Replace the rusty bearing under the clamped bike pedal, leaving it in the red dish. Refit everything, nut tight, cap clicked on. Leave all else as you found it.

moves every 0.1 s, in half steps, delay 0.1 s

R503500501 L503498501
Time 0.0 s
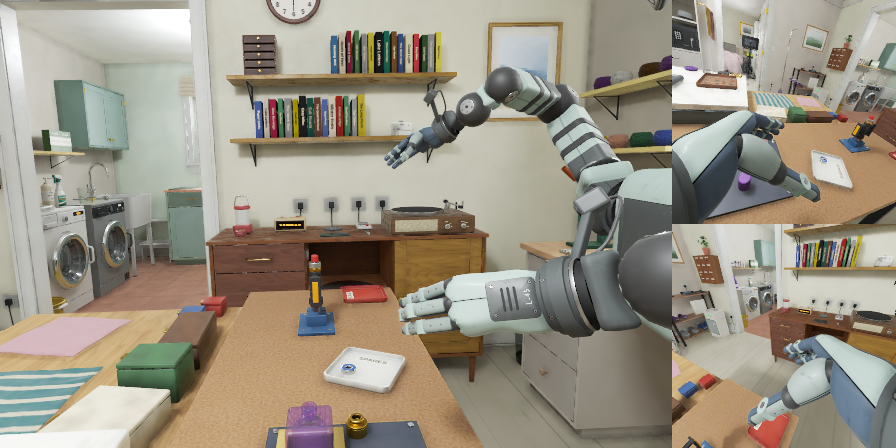C508 R537498491425566493487495599081t513490603i518589604m503590605r489590602e632468495 L532539355488548587599504511081t513510603i518411604m503411605r489410602e609531267

Rm500499500
Ri498500500m500484499r500491501
Ri496500500m500463488r500464495
Ri496500500m501452468r502446473
Ri497500500m502463463r502455456
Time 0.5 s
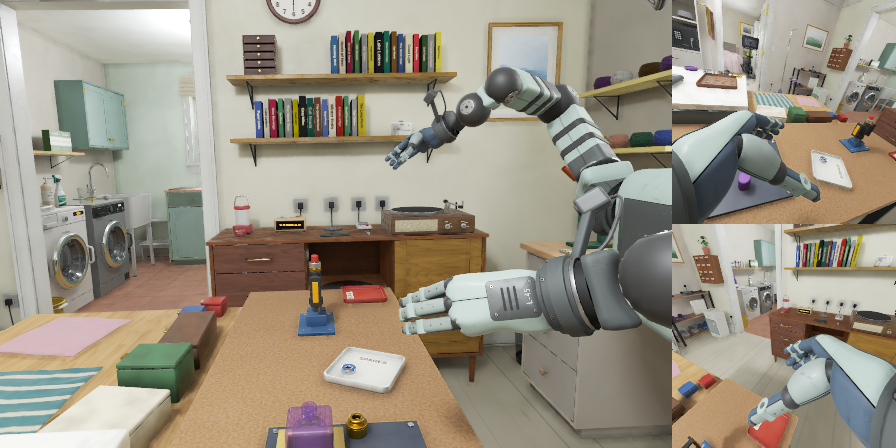C508 R537498491425566493487495599069t513490603i514589604m504554594r489555597e632468495 L532539355488548587599504511081t513510603i518411604m503411605r489410602e609531267

Rm502483472r502478459
R503498501r501496477
Rm500498494
Rm500500496r500500497
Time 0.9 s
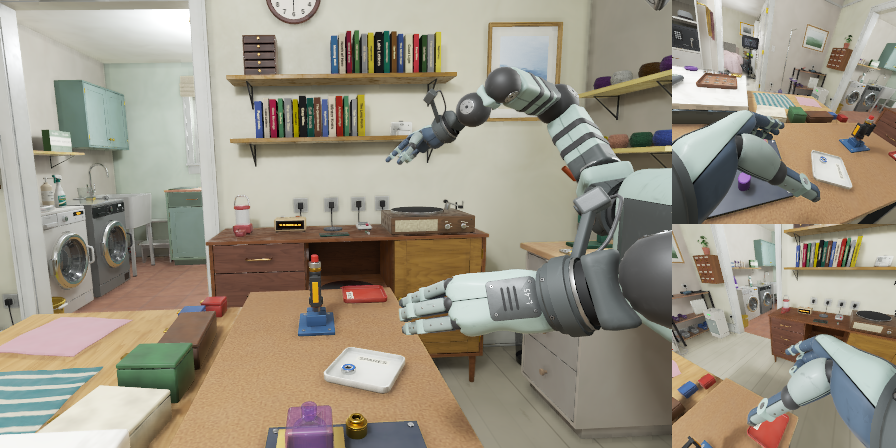C508 R537498491425566493487495599061t513489603i513589604m505537566r492533557e632468495 L532539355488548587599504511081t513510603i518411604m503411605r489410602e609531267

R503496501 L503496501
R503486501e498486501 L503486501e500486500
R503472501m500500499e498472501 L503472501e500470500
R503460501e499462498 L503460501e500460500
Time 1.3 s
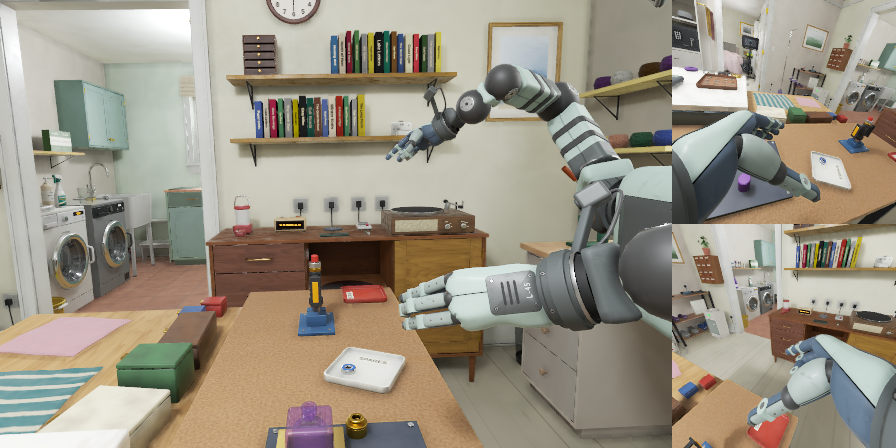C508 R537495491425566493487495599061t513489603i513589604m505537563r491533555e632465495 L532536355488548587599504511081t513510603i518411604m503411605r489410602e609528267

R503452501e501458497 L503450501e496458501
R503448501e501456497 L502448499e496456501
R503454501e499458498 L500454500e497456499
R503460501e498460501 L501460502e498458501
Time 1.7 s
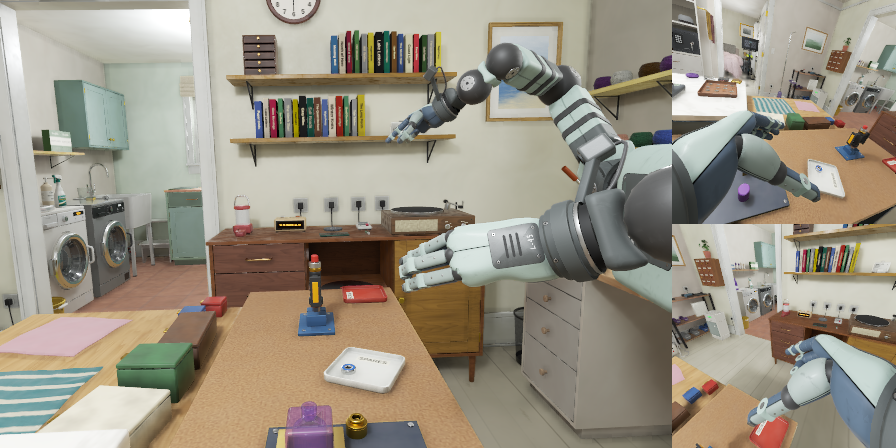C508 R537484491425566493487495599061t513489603i513589604m505537562r491533555e632456494 L532526355488548587599504511081t513510603i518411604m503411605r489410602e608519267

R503460501e498460501 L503460501e500458500
R503460501e500460500 L503458501e500460500
R503460501e499460498 L503458501e498460501
R503460501e497460499 L503460501e500460500
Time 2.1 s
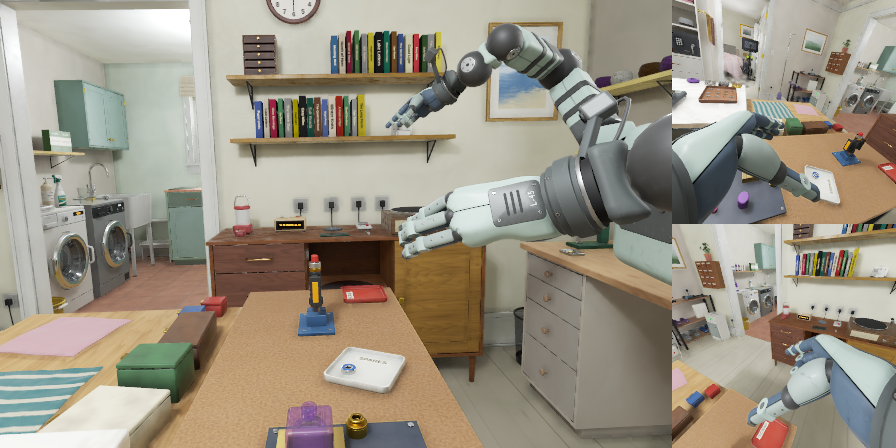C508 R537476491425566493487495599061t513489603i513589604m505537562r491533555e632447494 L532517355488548587599504511081t513510603i518411604m503411605r489410602e608510267

R503458501e498460501 L503458501e500458500
R503458501e498460501 L503458501e500458500
R503460501e500460500 L503460501e500460500
R503462501e500460500 L503460501e500460500
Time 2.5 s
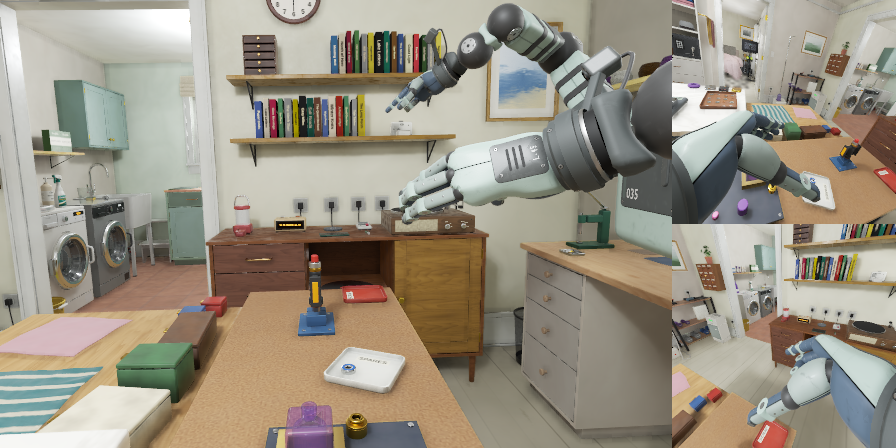C508 R537467491425566493487496599061t513489603i513589604m505537562r491533555e632438494 L532508355488548587599504511081t513510603i518411604m503411605r489410602e608501267

R503466501e498462501 L503464501e500462500
R503474501e498466504 L503474501e503466501
hold
hold
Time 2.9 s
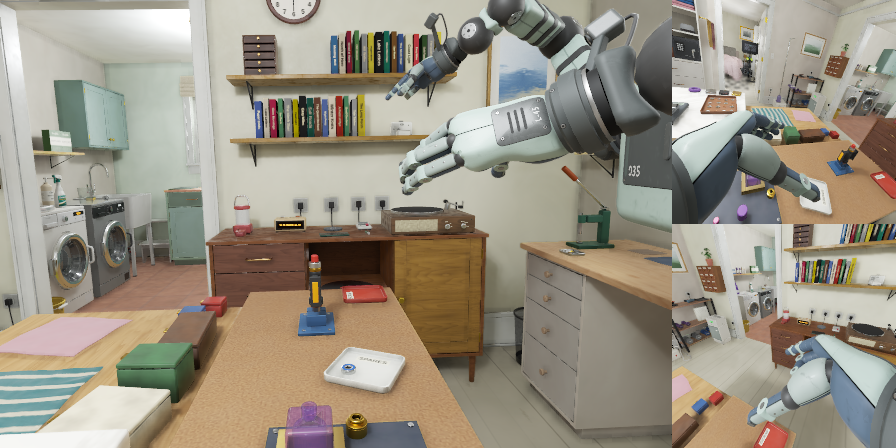C508 R537461491425566493487495599061t513489603i513589604m505537562r491533555e632431495 L532502355488548587599504511081t513510603i518411604m503411605r489410602e609494267

R501498502
L500496500
hold
hold
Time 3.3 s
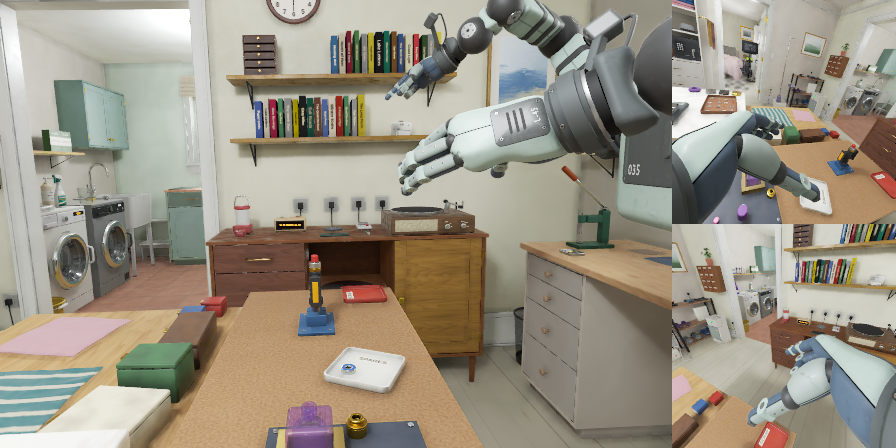C508 R537461491425566493487495599061t513489603i513589604m505537562r491533555e632431495 L532502355488548587599504511081t513510603i518411604m503411605r489410602e609494267

B502501507
B507503521
B512506538
B517508552
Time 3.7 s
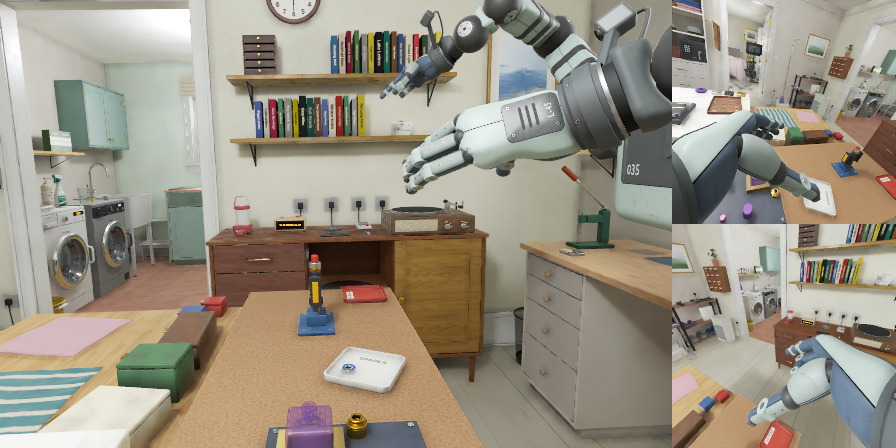C508 R529461485425565488481496598061t513489603i513589604m505537562r491533555e623431493 L532502348483549586598504518081t513510603i518411604m503411605r489410602e613494264

B520509561
B521510565
B520510564
B518509557
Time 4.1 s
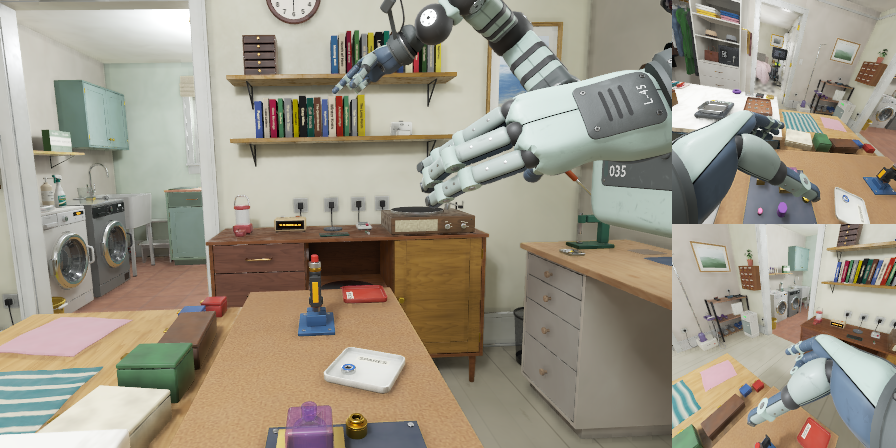C508 R501462457429566474462496593061t513489603i513589604m505537562r491533555e594431484 L531503323467548581593503536081t513510603i518411604m503411605r489410602e629494258

B514507545
B509505530
B504502514
hold
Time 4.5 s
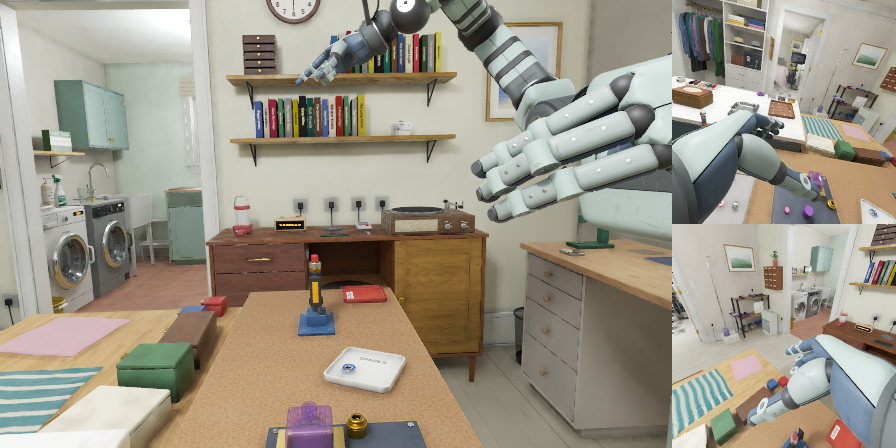C508 R491461440432566468453495588061t513489603i513589604m505537562r491533555e580431477 L534503311459548577589503545081t513510603i518411604m503411605r489410602e637495256

L504496507
hold
hold
hold
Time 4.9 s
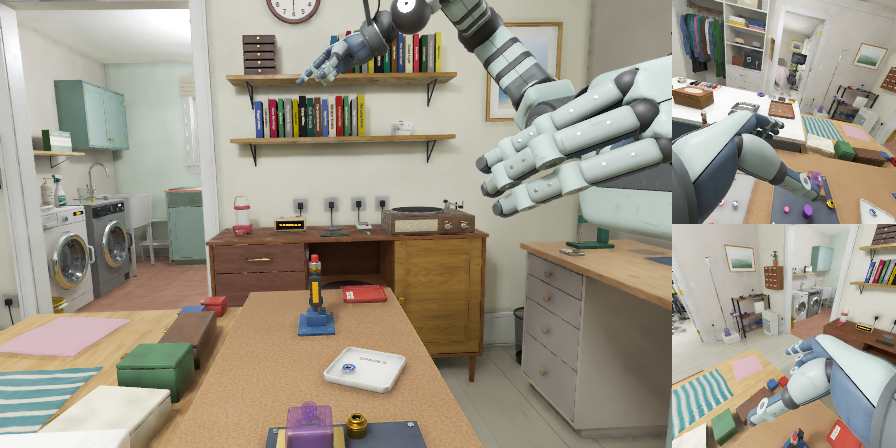C508 R492461442432565467453496588061t513489603i513589604m505537562r491533555e580431477 L535502312459548577589504545081t513510603i518411604m503411605r489410602e637494256

hold
hold
hold
hold
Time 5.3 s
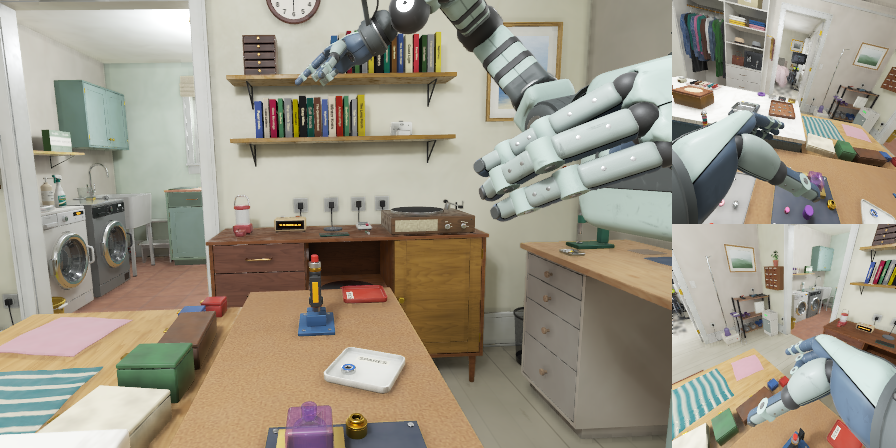C508 R492461441432566468453495588061t513489603i513589604m505537562r491533555e580431477 L534502311459548577589504545081t513510603i518411604m503411605r489410602e637494256

R500504500501498498500
R493516496505494495500
R486534491512488489500e494496491
R481552490516480482500e494490485
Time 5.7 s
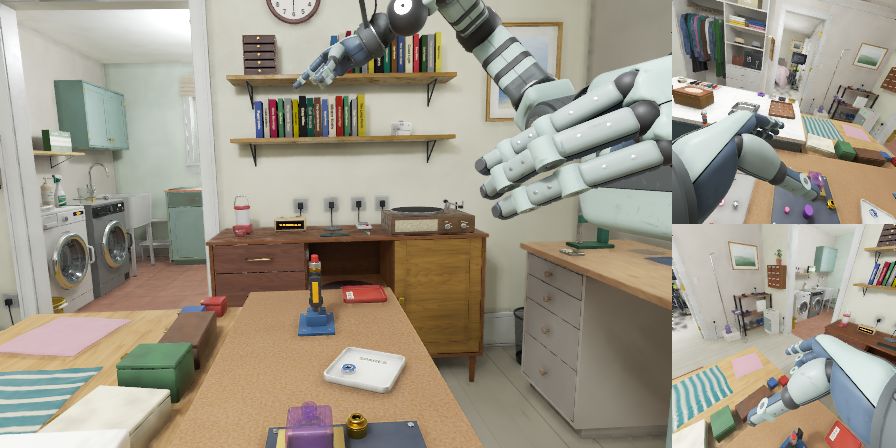C508 R490466440437570467449494586061t513489603i513589604m505537562r491533555e579431476 L534502311459548577589504545081t513510603i518411604m503411605r489410602e637494256

R479568491521474477500e492490483
R480582492525468474500e487492480
R481592498527462473500e485492479
R485596506529458473500e484490477
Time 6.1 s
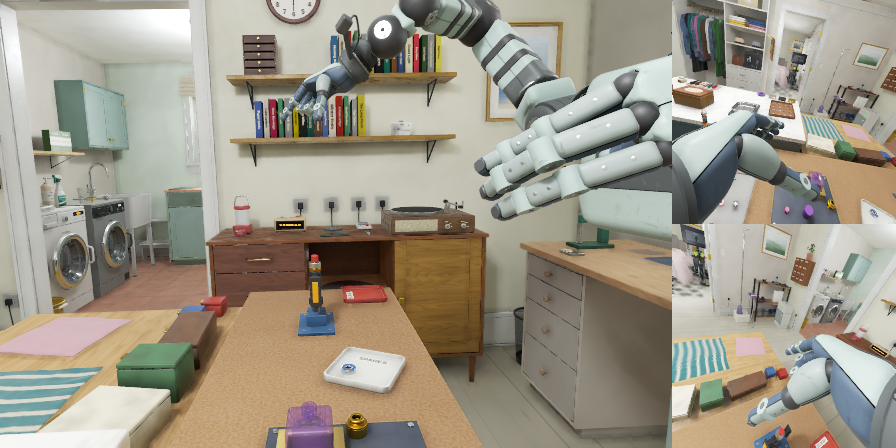C508 R486484438460586469428492569061t513489603i513589604m505537562r491533555e576429472 L534502311459548577589504545081t513510603i518411604m503411605r489410602e637494256

R489594515529456473500e484490475
R496590526529454475500e483492473
R504580534528452479500e486492475
R509568539525454484500e488492476
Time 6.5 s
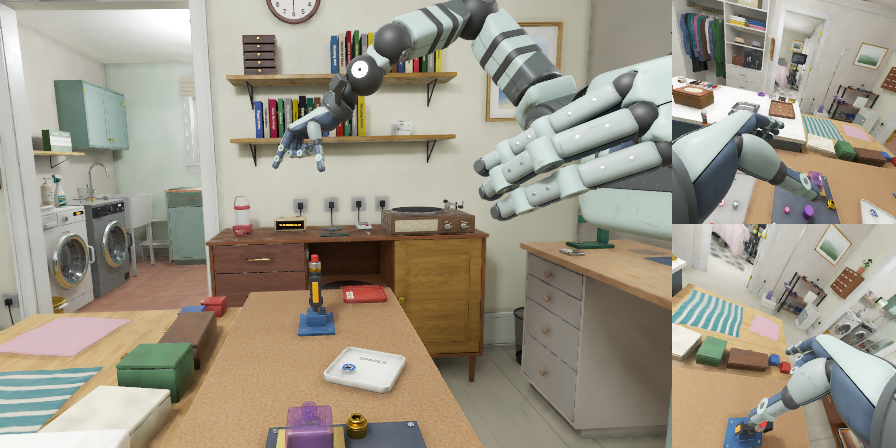C508 R485504443487597481408495539061t513489603i513589604m505537562r491533555e573427466 L534502311459548577589504545081t513510603i518411604m503411605r489410602e637494256

R513554544522456489500e488494476
R513542544520460491500e489494478
R514530540519464493500e490496482
R513520536516470496500e492498485
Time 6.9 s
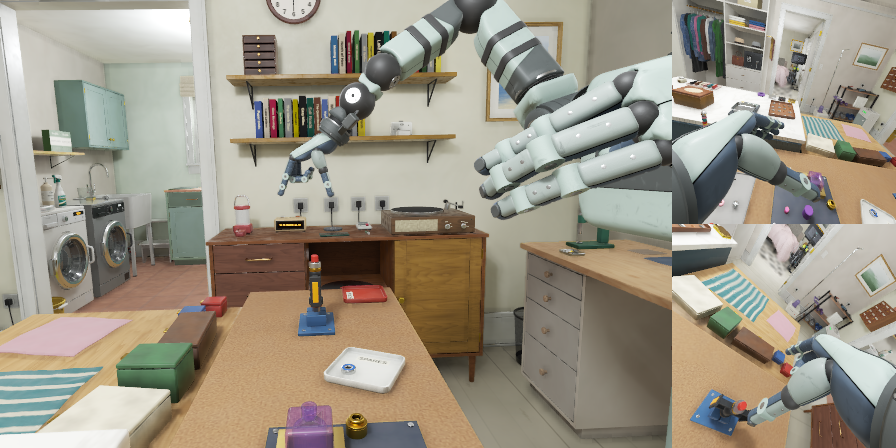C508 R488515453498600494400499508061t513489603i513589604m505537562r491533555e571425461 L534502312459548577589504545081t513510603i518411604m503411605r489410602e637494256

R511512528512480497500e493498489
R508506517508488498500e494498491
R504502507e497500495
R503500503500498500500e498502499
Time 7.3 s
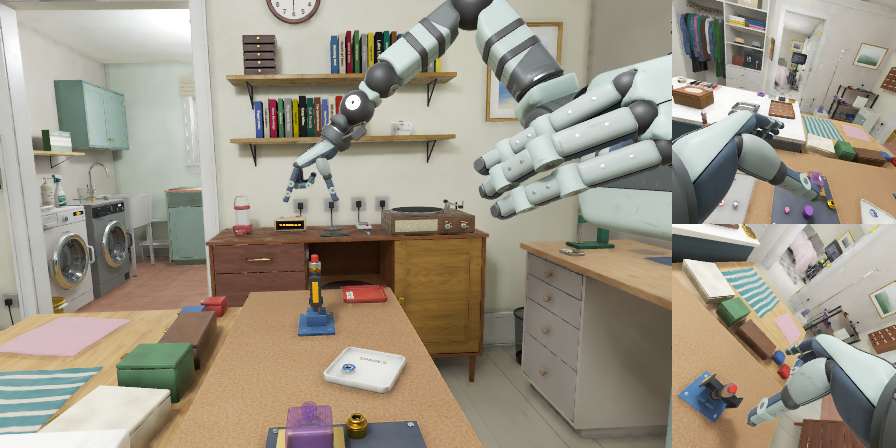C508 R489516457500600500400500497061t513489603i513589604m505537562r491533555e570425460 L534502312459548577589504545081t513510603i518411604m503411605r489410602e637494256

hold
hold
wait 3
R504498501
hold
